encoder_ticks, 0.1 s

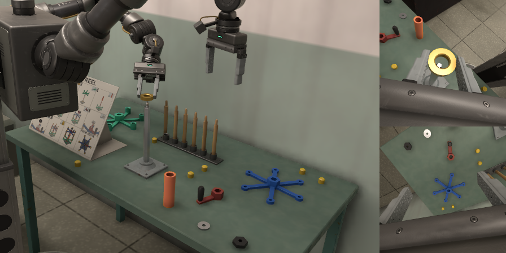R joints -17 138 19 101 -74 43 123, 432 -485 449, 0 0 -100, 0 100 0, 110. L joints 105 2 -115 94 -12 37 -103, 392 -153 294, -50 -61 -62, -78 63 0, 44. Torso joints 766. Base. Camera -328 -1287 766, 58 71 -40, 79 -61 6
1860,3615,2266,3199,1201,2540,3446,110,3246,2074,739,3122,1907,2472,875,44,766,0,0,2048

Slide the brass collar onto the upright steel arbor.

1860,3616,2266,3200,1201,2540,3447,110,3231,2069,728,3115,1910,2466,861,34,766,0,0,2048
